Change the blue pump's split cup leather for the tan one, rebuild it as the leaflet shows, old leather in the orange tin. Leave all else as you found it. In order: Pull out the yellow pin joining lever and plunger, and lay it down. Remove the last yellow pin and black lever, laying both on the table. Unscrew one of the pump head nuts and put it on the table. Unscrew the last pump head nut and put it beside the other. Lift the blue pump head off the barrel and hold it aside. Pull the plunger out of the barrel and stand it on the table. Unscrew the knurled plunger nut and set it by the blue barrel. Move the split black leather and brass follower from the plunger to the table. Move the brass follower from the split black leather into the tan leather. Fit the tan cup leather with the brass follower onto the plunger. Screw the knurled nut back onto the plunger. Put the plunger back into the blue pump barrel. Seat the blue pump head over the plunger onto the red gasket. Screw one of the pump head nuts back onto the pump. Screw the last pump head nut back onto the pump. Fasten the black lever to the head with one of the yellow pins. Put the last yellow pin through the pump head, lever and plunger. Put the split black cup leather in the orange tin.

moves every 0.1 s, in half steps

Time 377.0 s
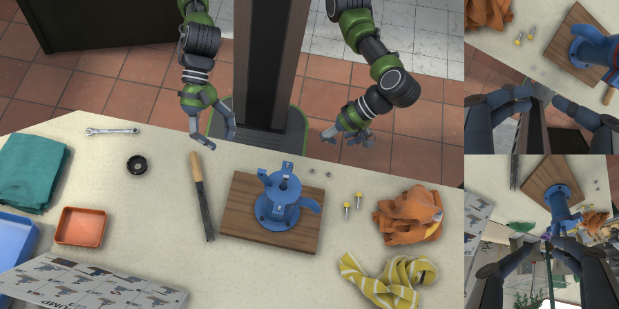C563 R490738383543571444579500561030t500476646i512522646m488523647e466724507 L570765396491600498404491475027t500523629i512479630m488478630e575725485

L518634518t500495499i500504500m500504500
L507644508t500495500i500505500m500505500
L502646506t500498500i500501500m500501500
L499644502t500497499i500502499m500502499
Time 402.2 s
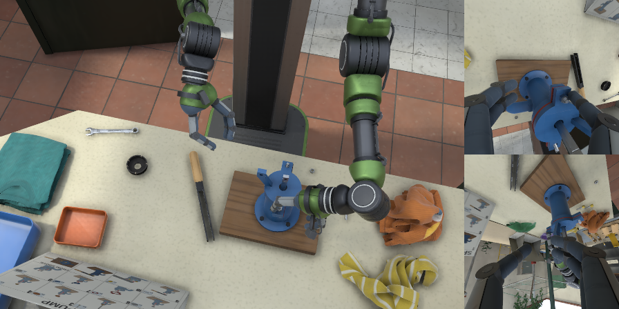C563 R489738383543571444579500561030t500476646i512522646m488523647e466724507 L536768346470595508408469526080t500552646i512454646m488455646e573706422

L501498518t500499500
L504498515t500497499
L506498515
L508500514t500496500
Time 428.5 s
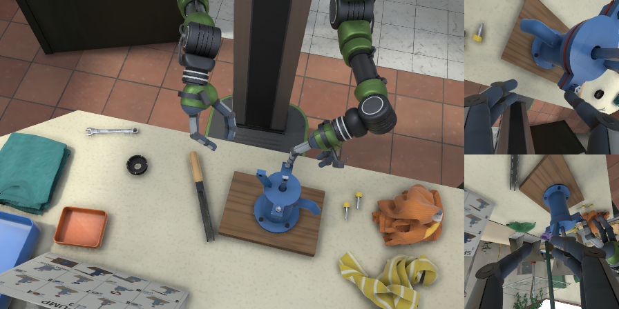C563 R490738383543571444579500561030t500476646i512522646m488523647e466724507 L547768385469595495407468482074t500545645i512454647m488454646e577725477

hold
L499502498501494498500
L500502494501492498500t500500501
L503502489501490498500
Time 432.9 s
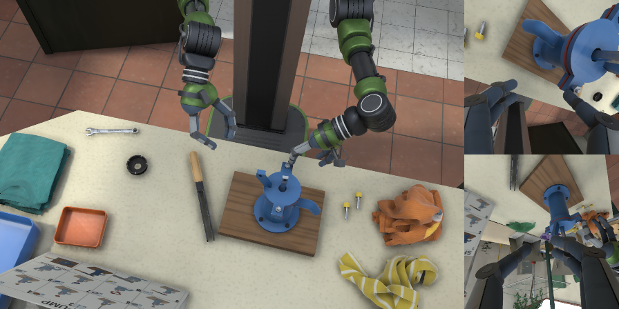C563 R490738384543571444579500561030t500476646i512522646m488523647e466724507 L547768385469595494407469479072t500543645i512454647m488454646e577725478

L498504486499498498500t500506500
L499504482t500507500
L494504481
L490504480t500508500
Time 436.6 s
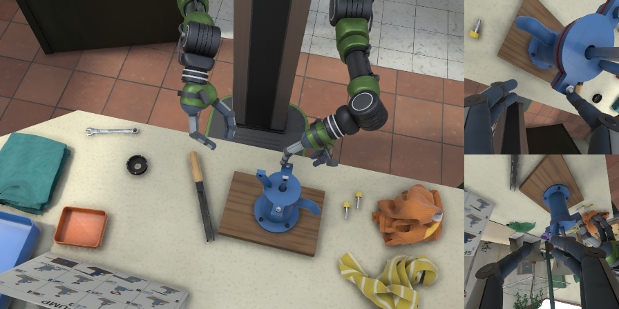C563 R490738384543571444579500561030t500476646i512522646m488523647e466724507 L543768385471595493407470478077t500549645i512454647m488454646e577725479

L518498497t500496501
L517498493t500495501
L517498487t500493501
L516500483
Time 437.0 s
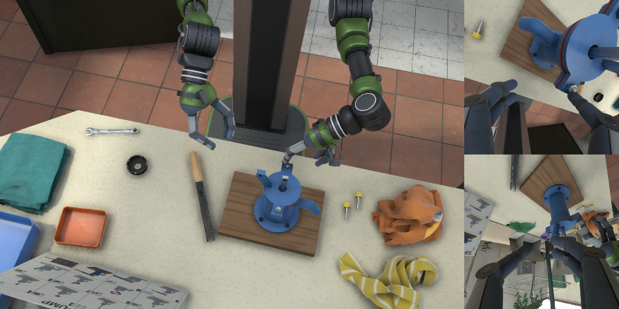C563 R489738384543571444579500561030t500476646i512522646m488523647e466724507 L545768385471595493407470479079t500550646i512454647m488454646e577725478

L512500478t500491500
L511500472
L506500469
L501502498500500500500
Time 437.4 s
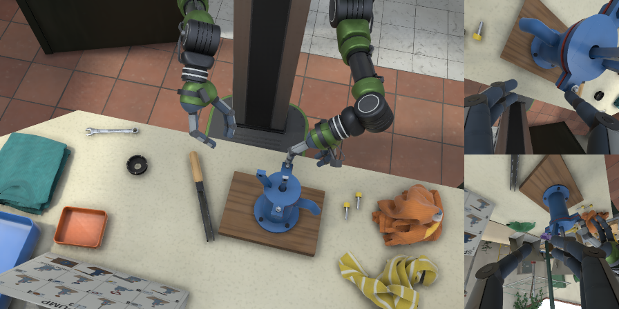C563 R489737384543570444579501561030t500476646i512522646m488523647e466724507 L546768385470595494407469481074t500545646i512454647m488454646e577725476

hold
hold
Lt500497500
Lt500498500
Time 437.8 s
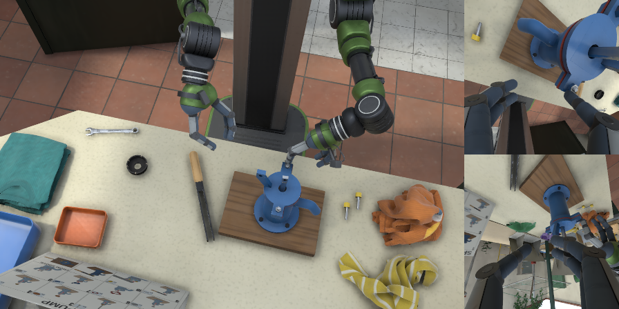C563 R490738383543571444579500561030t500476646i512522646m488523647e466724507 L546768385469595495407469482074t500545646i512454647m488454646e577725477

hold
Lt500498500
hold
Lt500499500
hold
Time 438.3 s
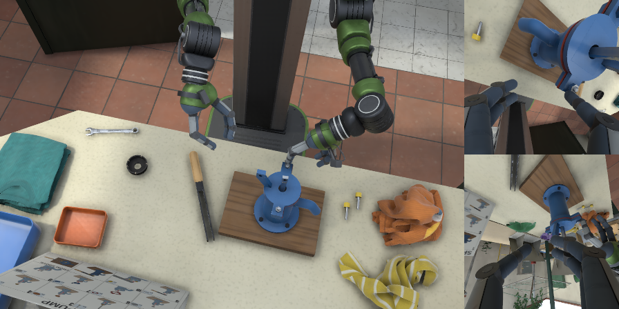C563 R490738384543571444579500561030t500476646i512522646m488523647e466724507 L546768385470595494407469482074t500545646i512454647m488454646e577725477

hold
Lt500499500
L507500496499494498500
L511500495499490498500t500499500
L514500492499490498500t500499500
L515500485t500499500
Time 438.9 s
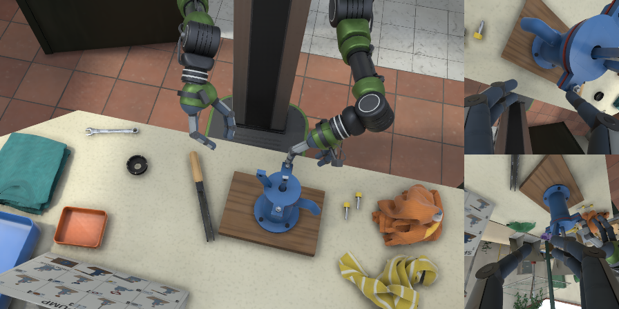C563 R489738384543571444579500561030t500476646i512522646m488523647e466724507 L546768385470595494407469480076t500548645i512454647m488454646e577725478

L513498482
L512498476t500497500
L510498470
L507500467t500498500
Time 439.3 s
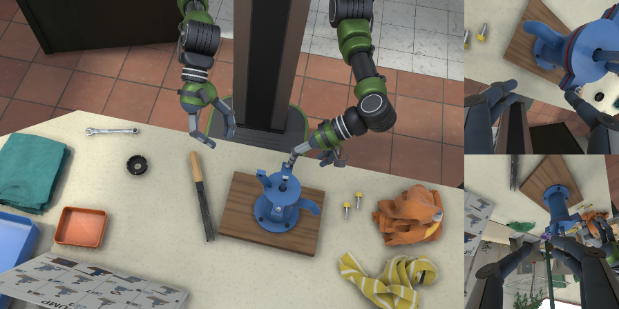C563 R490738384543571444579500561030t500476646i512522646m488523647e466724507 L548768384470595493407469479073t500544645i512454647m488454646e577725477

L499502475
L494502485t500501500
L489500491t500501500
L486500496499498498500t500501500
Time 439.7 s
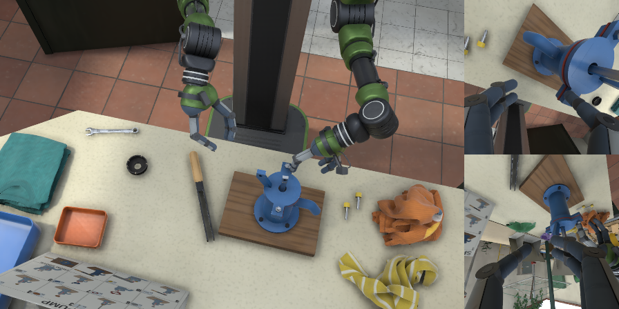C563 R490738383543571444579500561030t500476646i512522646m488523647e466724507 L548768379470595493408469478074t500545645i512454647m488454646e577725474

L484500496t500502500
L483500499
L482502503
L481502506t500504501
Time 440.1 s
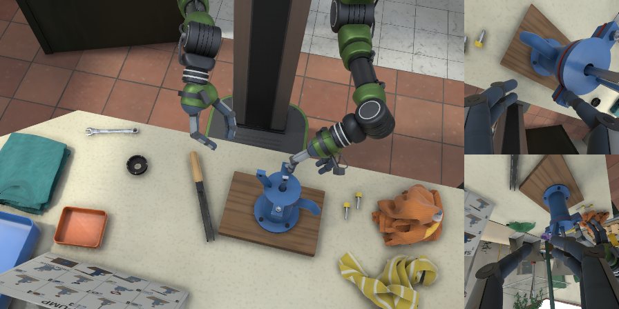C563 R490738383543571444579500561030t500476646i512522646m488523647e466724507 L546768379471595492408470477073t500544645i512454647m488454646e577725473

L482502511t500505501
L485502515
L487500520
L492500521
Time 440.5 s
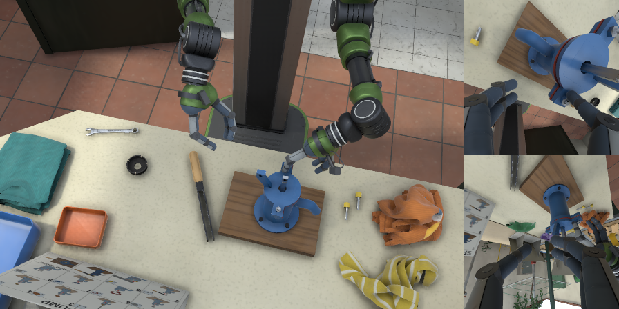C563 R490738383543571444579500561030t500476646i512522646m488523647e466724507 L544768380471595492408470477078t500550646i512454647m488454646e577725475

L496500522
L500500521t500497500
L504500520
L507500519t500494500
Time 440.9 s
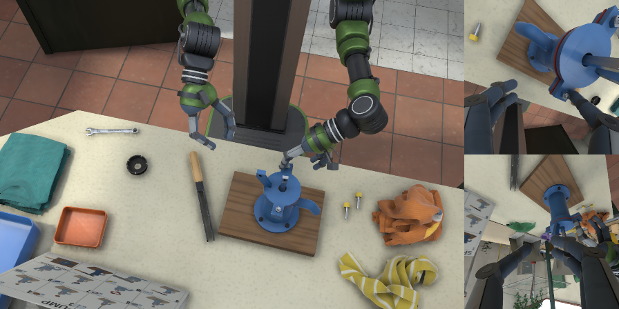C563 R489738383543571444579500561030t500476646i512522646m488523647e466724507 L543768382471595492408470477081t500552646i512454647m488454646e576725477

L511500516t500493500
L514500513t500492500
L517500510t500490499
L520500505t500489499
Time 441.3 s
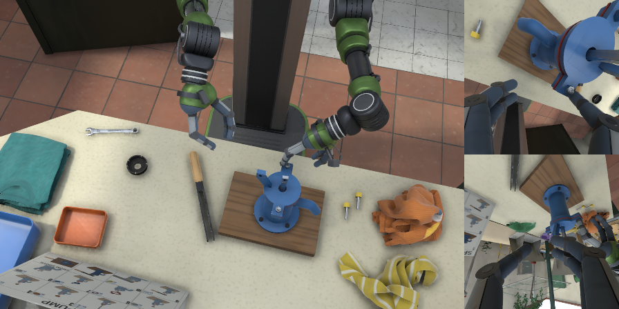C563 R489738384543571444579500561030t500476646i512522646m488523647e466724507 L544768385471595493407470477081t500552645i512454647m488454646e576725479

L523500500t500489500
L521502494t500490500
L518502489t500492500
L516502483t500492500
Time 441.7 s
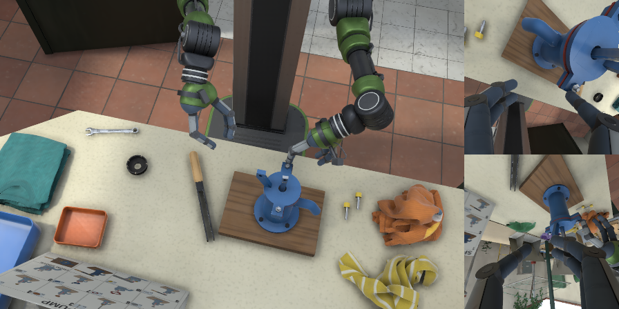C563 R490738384543571444579500561030t500476646i512522646m488523647e466724507 L547768385470595493407469478074t500545645i512454647m488454646e577725479

L513500480
L509502481t500498501
L504502484t500499501
L501502487t500500501
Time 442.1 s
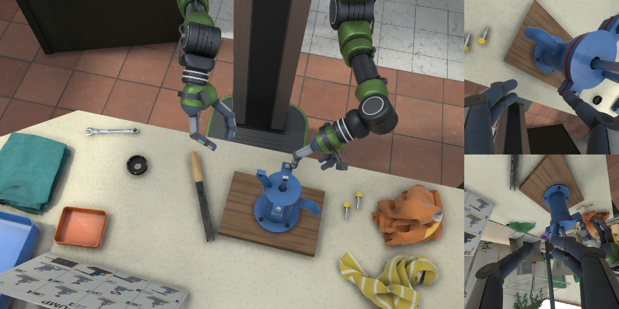C563 R490738383543571444579500561030t500476646i512522646m488523647e466724507 L548768382470595493408469477071t500542645i512454647m488454646e577725476

L497502488t500501501
L492502488
L488502489t500502500
L487502491t500502500
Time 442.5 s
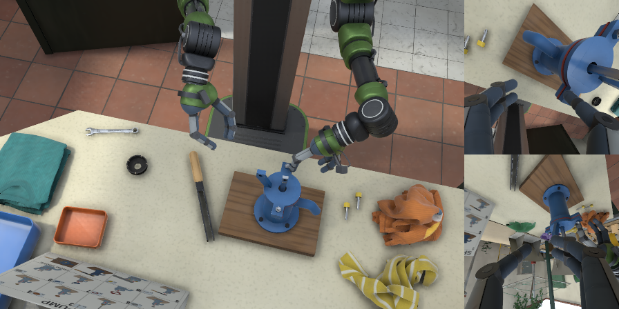C563 R490738383543571444579500561030t500476646i512522646m488523647e466724507 L548768380470595492408469477072t500544646i512454647m488454646e577725474

L484502496t500502500
L484502501t500502500
L483502505
L484502509t500502500
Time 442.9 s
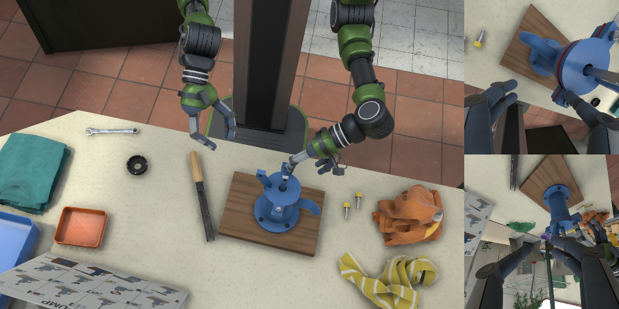C563 R490738383543571444579500561030t500476646i512522646m488523647e466724507 L546768379471595492408470477073t500545646i512454647m488454646e577725473

L485502513t500503500
L487500518
L489500520
L494500523
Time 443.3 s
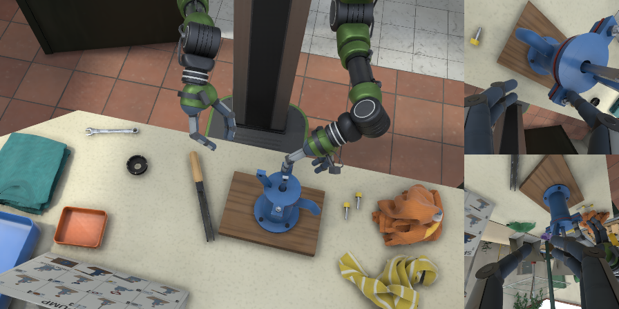C563 R490738383543571444579500561030t500476646i512522646m488523647e466724507 L544768380471595492408470476078t500549645i512454647m488454646e577725475

L497500524t500498500
L502500522t500496500
L506500519t500495500
L509502516t500494500
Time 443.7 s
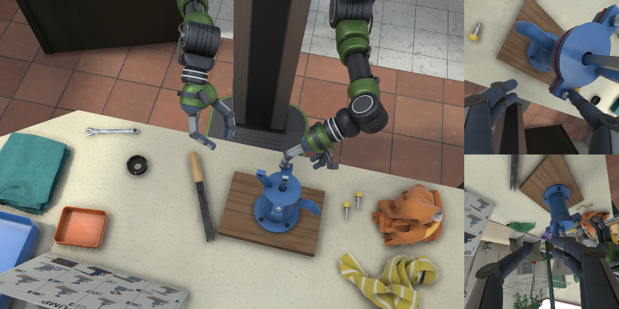C563 R489738384543571444579500561030t500476646i512522646m488523647e466724507 L543768383471595492408470477080t500552645i512454647m488454646e576725477

L513502515t500492500
L516502512t500491501
L519502509t500490501
L520502505t500489501
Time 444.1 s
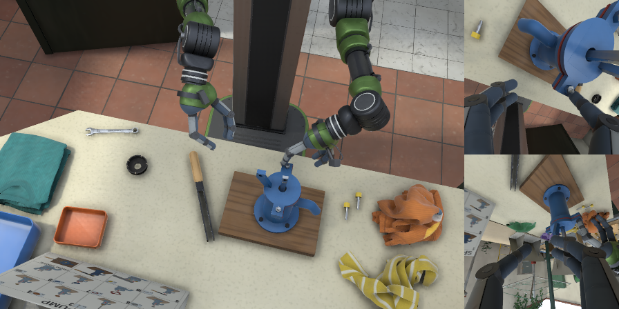C563 R489738384543571444579500561030t500476646i512522646m488523647e466724507 L544768385470595492408469477081t500552645i512454647m488454646e576725479

L520504498t500488500
L519504493t500489500
L516504485t500490500
L517502480
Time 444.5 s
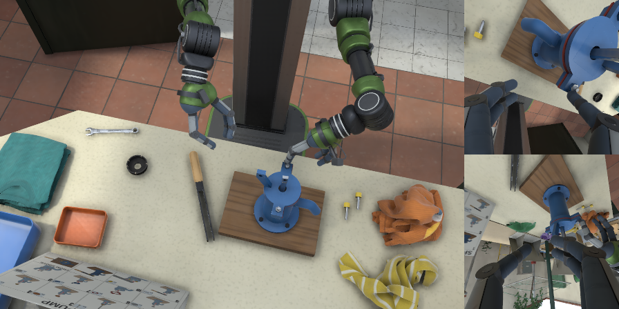C563 R489738384543571444579500561030t500476646i512522646m488523647e466724507 L546768385470595493407469479078t500550645i512454647m488454646e577725478

L502500499500500500500t500488500
Lt500487500
Lt500487500
Lt500489499
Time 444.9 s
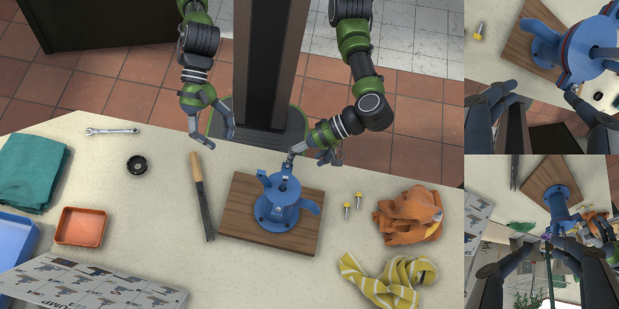C563 R489738383543571444579500561030t500476646i512522646m488523647e466724507 L546768385469595493407469480070t500542646i512454647m488454646e577725478

hold
Lt500496500
Lt500499500
Lt500501500
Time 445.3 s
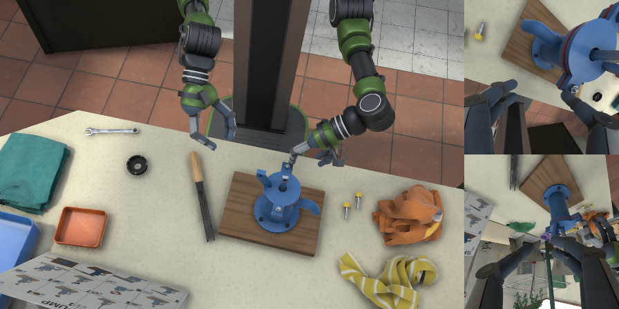C563 R490738383543571444579500561030t500476646i512522646m488523647e466724507 L546768385469595493407469479068t500539645i512454647m488454646e577725478

Lt500502500
L501502502t500504501
Lt500505501
Rt500499500i500502501m500501500 Lt500506501i500499500m500499500
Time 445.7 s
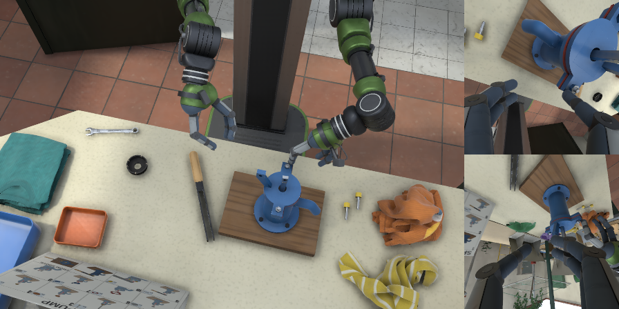C563 R490738383543571444579500561030t500476646i512522646m488523647e466724507 L547768385469595493407469479070t500542646i512454647m488454646e577725479

R493514504504504501500t500495500i500506501m500505500 L501494504t500516500i500491500m500491500
R485534506509510504500i500505500 L502484508t500522499i500488500m500488500
R474564510517520508500 L505468511t500524498
R462592513526528511500 L509452510t500524497
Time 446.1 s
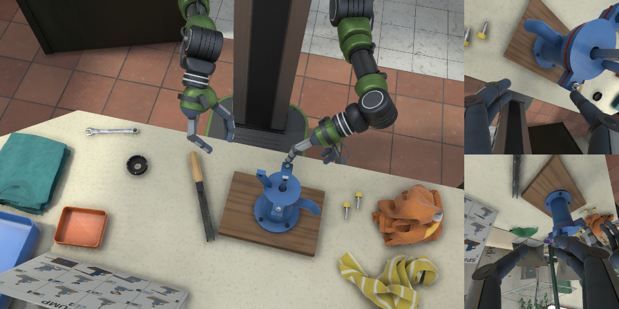C563 R488744384538575446583499556039t500471646i512527647m488527647e466724507 L548765386470595493407469479100t500560646i512443647m488444647e577725479

R453614518532534516500i500501500 L534452515t500513498
R449626519536538517500 L565464523t500498500m500499500
R449630519537540519500 L579478527t500492501
R451630518537540519500 L576486526
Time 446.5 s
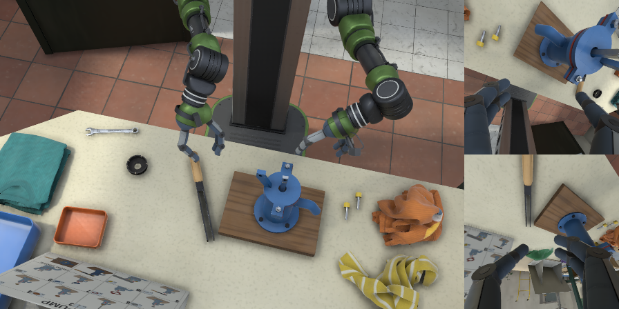C563 R479764387521587455592497538040t500471646i512528647m488528647e467725504 L556760389470595493407469479102t500562645i512443647m488442647e576725481

R457626517534538517500 L554492520
R463620515529532514500
R472608510522524510500 L512498505
R479598508
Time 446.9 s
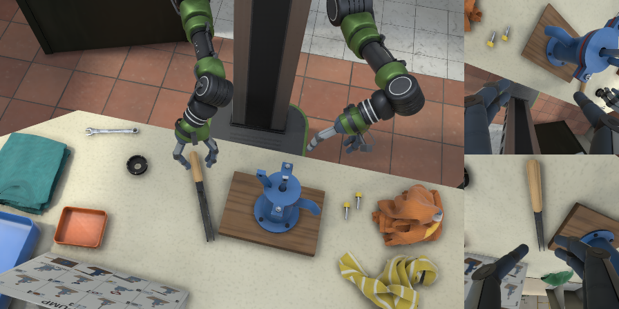C563 R473783389508594466597499522040t500471646i512528647m488528647e468725497 L562759390470595493407469479101t500560645i512443647m488442647e576725481

R487592506
R493588504
R497580505
R499570504
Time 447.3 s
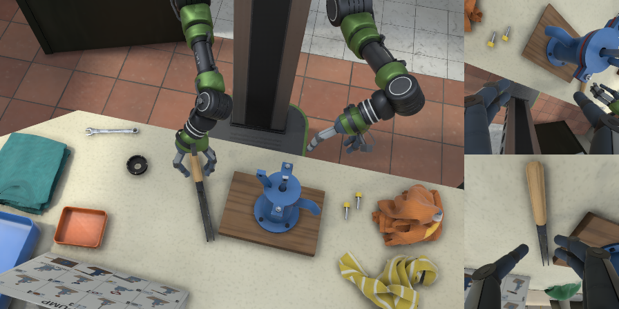C563 R472797389507594468598500521040t500471646i512528647m488528647e469725494 L562759390470595493407469479101t500560645i512443647m488442647e576725481

R501550502
hold
R500512500
hold
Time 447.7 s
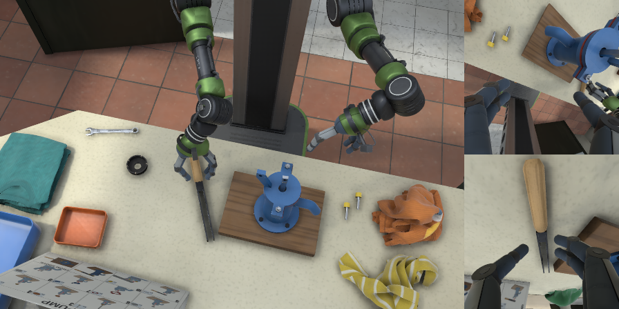C563 R472802389507594468598500521040t500471646i512528647m488528647e469725492 L562759390470595493407469479101t500560645i512443647m488442647e576725481

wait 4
L499498502
hold
hold
Li500499500m500499500
Lt500503501i500496500m500496500
Lt500508502i500491501m500491501
Lt500511501i500487500m500487500
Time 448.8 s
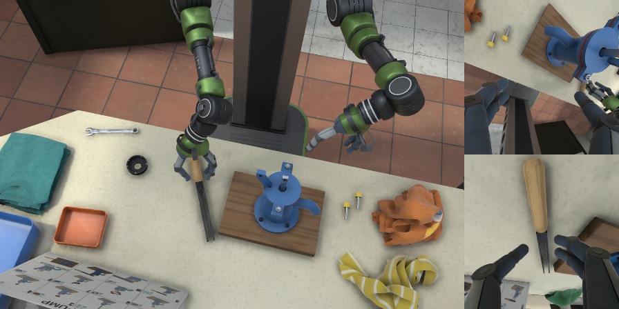C563 R472802389507594468598500521040t500471646i512528647m488528647e469725492 L562759390470595493407469479108t500563646i512438647m488438647e576725481

Lt500512500i500489500m500488500
Lt500508499i500493499
hold
hold
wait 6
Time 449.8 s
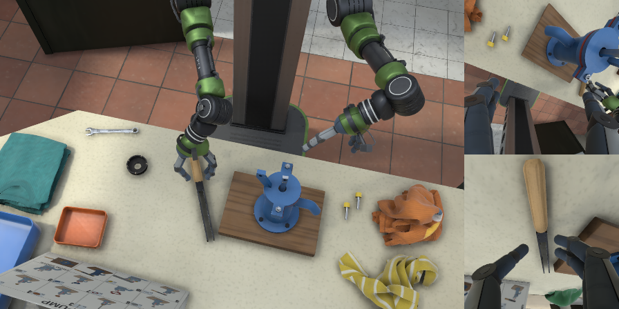C563 R472802389507594468598500521040t500471646i512528647m488528647e469725492 L562759390470595493407469479126t500575646i512426647m488426647e576725481

L484502496t500495500i500505500m500505500
L470506490t500488500i500512500m500512500
L456508484i500512500
L448510480t500490499i500511499m500510499
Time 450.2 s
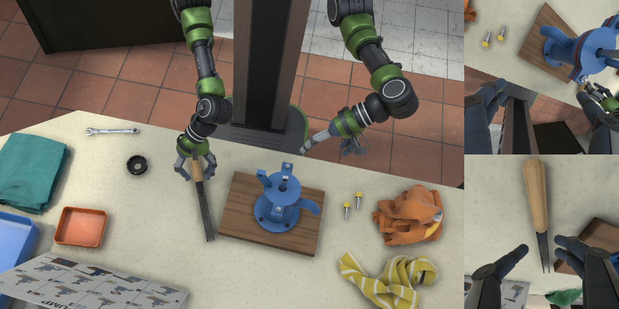C563 R472802389507594468598500521040t500471646i512528647m488528647e469725492 L557760388470595493407469479109t500564646i512439647m488437647e576725480

L444510479t500490499i500511499m500510499
L444510479t500489500i500512500m500511500
L444510479t500488500i500511500m500512500
L446508478498498501500t500495500i500506500m500505500
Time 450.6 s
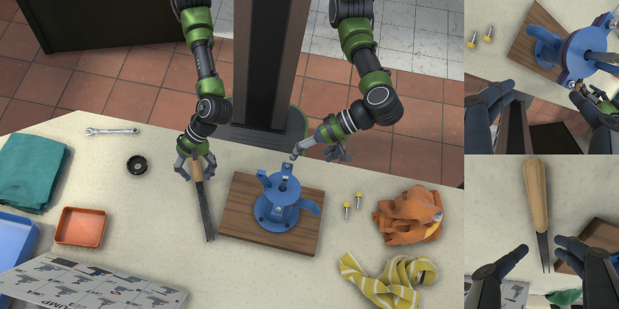C563 R472802389507594468598500521040t500471646i512528647m488528647e469725492 L549762385470595494407469479083t500551646i512452646m488451647e577725478

L446510480t500495500i500504500m500505500
L449510482t500498500m500501500
L458514485t500494500i500505500m500505500
L472520489t500498500i500502500m500502500
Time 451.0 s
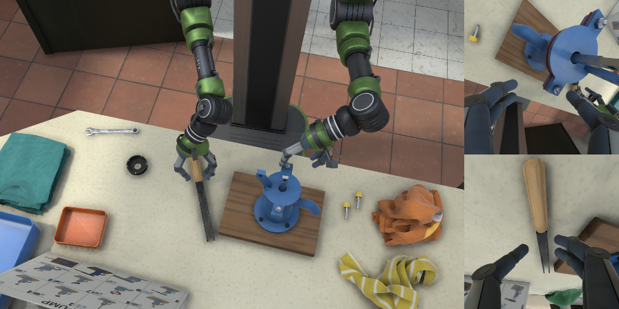C563 R472802389507594468598500521040t500471646i512528647m488528647e469725492 L541764381470595493407469478075t500547646i512456646m488454647e576725475

L486524496t500494500i500505500m500505500
L498528501500500500500t500501500i500498500m500501500
Lt500501500i500498500m500499500
L503512503
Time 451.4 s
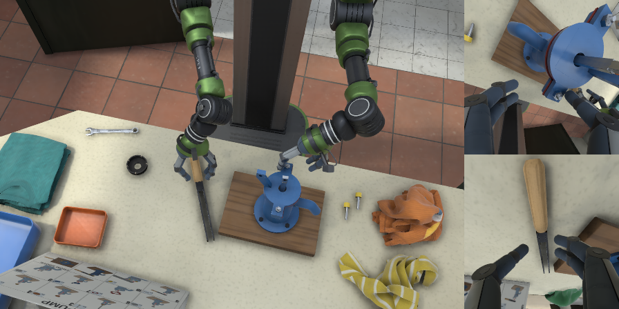C563 R472802389507594468598500521040t500471646i512528647m488528647e469725492 L540768381470595493407469478074t500546646i512455646m488455647e576725475

Lm500499500
hold
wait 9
L502498506
L505498509
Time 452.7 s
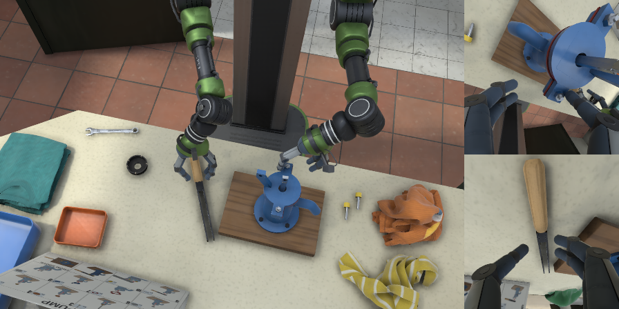C563 R472802389507594468598500521040t500471646i512528647m488528647e469725492 L540768381470595493407469478075t500547646i512455646m488455647e576725475

L508498512t500499500
L510498514
L510498514
L510500514
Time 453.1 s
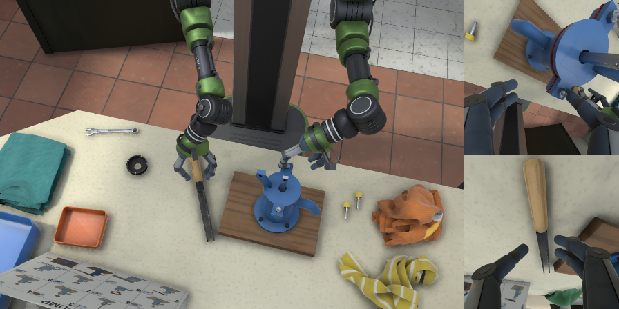C563 R472802389507594468598500521040t500471646i512528647m488528647e469725492 L542768383470595493407469478075t500547646i512455646m488455647e577725477

L511500516
L511500516
L512500513t500497500
L515498510t500496500
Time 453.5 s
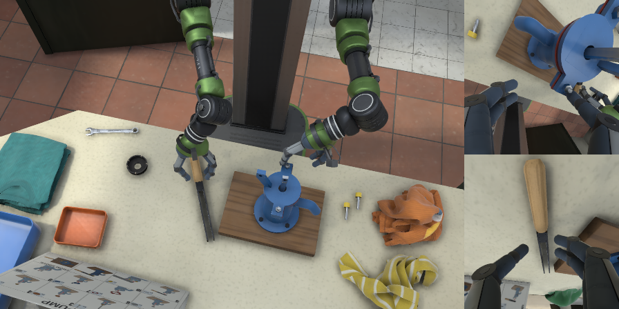C563 R472802389507594468598500521040t500471646i512528647m488528647e469725492 L543768385470595493407469478077t500549645i512455646m488455647e576725479

L516498506
L516500499t500496500
L515500496
L514500492
